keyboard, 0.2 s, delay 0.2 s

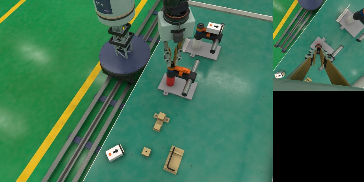R 95 730 605, 0 100 0, 99 0 12, 16. Camera 922, -8 85 53, 100 9 0

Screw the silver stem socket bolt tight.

> x16
